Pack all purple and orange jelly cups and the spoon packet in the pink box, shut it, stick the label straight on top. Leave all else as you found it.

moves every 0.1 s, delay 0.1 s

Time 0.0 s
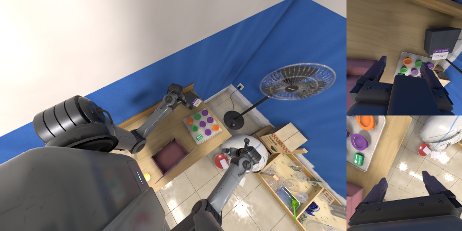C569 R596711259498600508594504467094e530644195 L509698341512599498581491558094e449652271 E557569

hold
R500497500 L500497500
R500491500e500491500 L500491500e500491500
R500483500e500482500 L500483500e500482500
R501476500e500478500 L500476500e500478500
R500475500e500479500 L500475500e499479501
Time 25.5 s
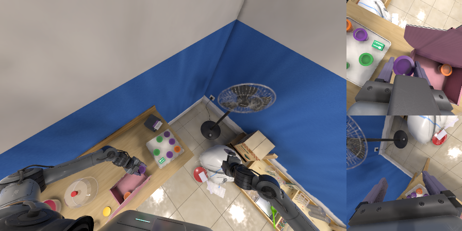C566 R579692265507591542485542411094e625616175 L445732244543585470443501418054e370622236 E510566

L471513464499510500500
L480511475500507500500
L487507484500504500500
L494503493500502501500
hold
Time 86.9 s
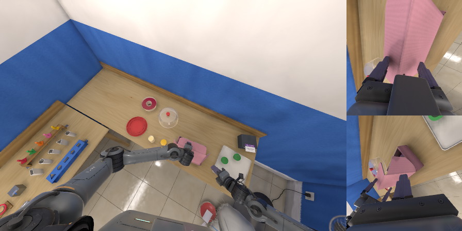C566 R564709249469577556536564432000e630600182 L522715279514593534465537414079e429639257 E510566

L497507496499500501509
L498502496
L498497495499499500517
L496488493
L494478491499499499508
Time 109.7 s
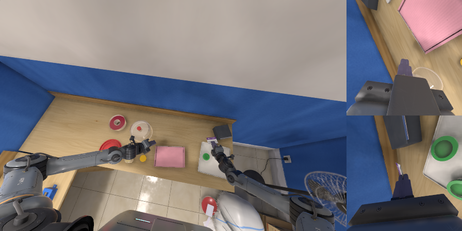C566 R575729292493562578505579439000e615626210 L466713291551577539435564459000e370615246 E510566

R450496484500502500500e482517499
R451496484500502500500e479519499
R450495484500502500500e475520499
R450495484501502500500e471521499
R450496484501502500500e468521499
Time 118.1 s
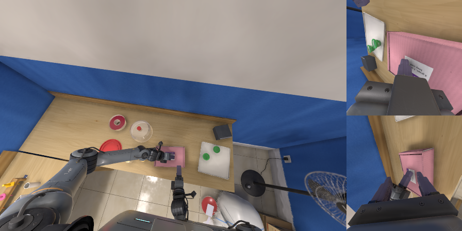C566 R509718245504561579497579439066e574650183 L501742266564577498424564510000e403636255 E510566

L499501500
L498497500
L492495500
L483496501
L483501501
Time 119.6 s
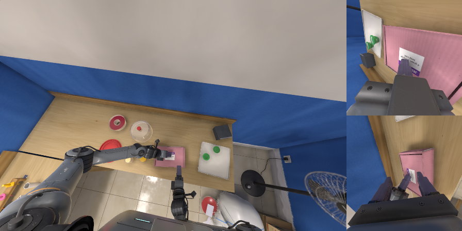C566 R509718245504561579497579439066e574650183 L495741271564577498424564510000e399634256 E510566

hold
L499500500e500498503
L497496501e496496504
L491495506e493495504
L483497513
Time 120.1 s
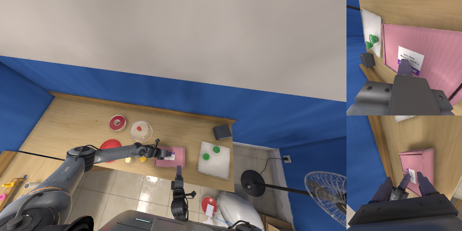C566 R509718245504561579497579439066e574650183 L495742272564577497424564511000e400634257 E510566

L484501514
L491506509
L498507502
hold
L500500499
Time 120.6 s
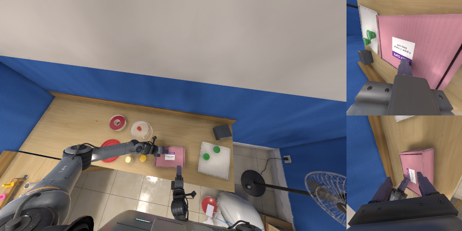C566 R509718245504561579497579439066e574650183 L489742277564577497424564510000e398632258 E510566

L500496497
L500495493
L500497487
L500501486
L500505492
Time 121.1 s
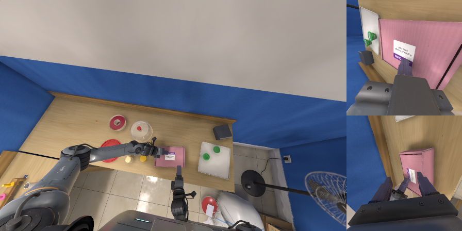C566 R509718245504561579497579439066e574650183 L489741274564577498424564510000e396632257 E510566

L500506498
L500504500
L500500499
L500496498
L500495493
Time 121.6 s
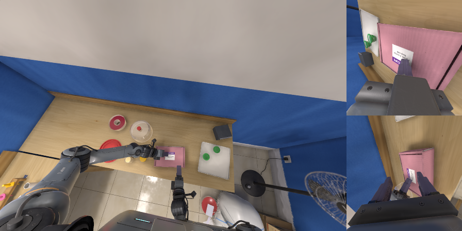C566 R509718245504561579497579439066e574650183 L489742272564577497424564510000e396632256 E510566

L499497487
L500501486
L500505492
L501506498
hold
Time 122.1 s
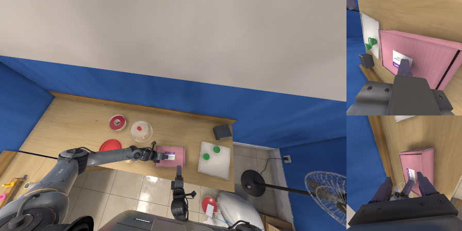C566 R509718245504561579497579439066e574650183 L488742267564577497424564511000e395633254 E510566

L500498500
L500491500
L498481501500500500514
R500500500 L493472502
L487466502500500500538
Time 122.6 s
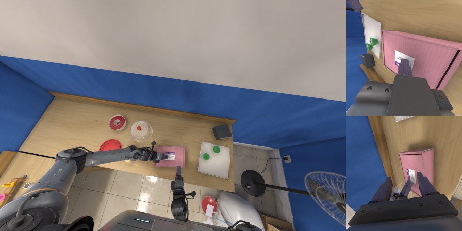C566 R509718245504561579497579439066e574650183 L488738267564577497424564510000e392631255 E510566

L483462503
L481463503500500500540
L481468503500500500540
L485476501500500500540
L490485501500500500531
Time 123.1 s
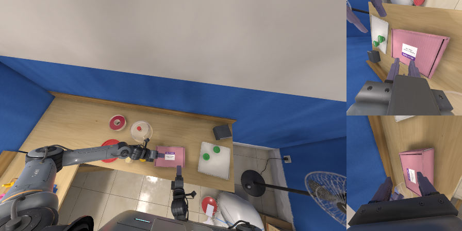C566 R509718245504561579497579439066e574650183 L479719268564577498423564510034e377618255 E510566

L495492501
hold
hold
hold
L500500500
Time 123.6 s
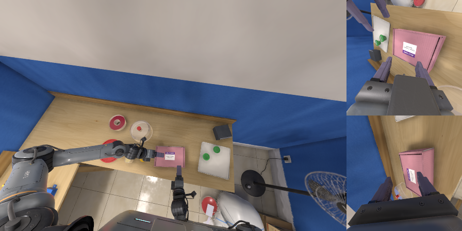C566 R509718245504561579497579439066e574650183 L476714268564577498423563510065e374614254 E510566

hold
hold
hold
hold
hold
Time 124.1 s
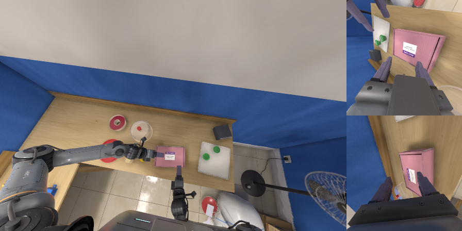C566 R509718245504561579497579439066e574650183 L476714268564577498423564510065e374614254 E510566

done
